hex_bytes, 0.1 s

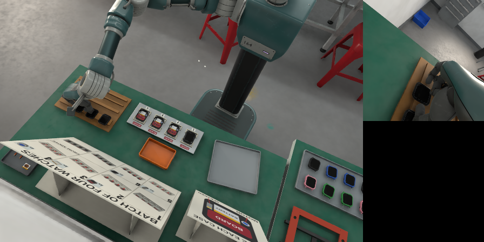R -304 824 493, 0 100 1, -89 0 45, 26, tips 16 18 107, 16 76 107, 6 43 74, -10 40 66, -21 39 60. Base. Camera 827, 8 87 48, 100 -9 0

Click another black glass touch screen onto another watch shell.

800800800800800800CC980080D8008007ED800800800800800800800800800800800800800
